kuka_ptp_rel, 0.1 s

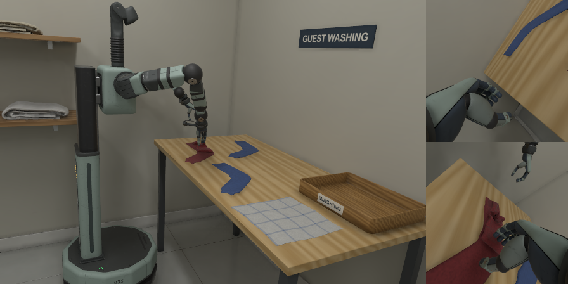R joints 112 34 33 109 7 1 -81, 478 -116 73, 0 0 -100, 52 85 0, 47, tips 13 9 105, 18 69 105, 3 69 106, -10 69 102. L joints 84 55 93 90 52 17 -74, 592 272 127, 1 -1 -100, -98 21 -1, 33, tips 13 -17 104, 18 -62 105, 3 -62 105, -10 -62 102. Torso joints 760. Base. Camera -226 -1725 548, 42 87 -26, 90 -42 6

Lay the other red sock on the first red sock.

R: PTP_REL {A1 0.70, A2 4.66, A3 -0.96, A4 3.70, A5 1.05, A6 3.72, A7 -0.30}
R: GRIP(47.6)
L: PTP_REL {A1 0.15, A2 0.00, A3 0.05, A4 0.02, A5 0.20, A6 -0.05, A7 0.08}
L: GRIP(32.8)
SET_torso({t1 -1.3})
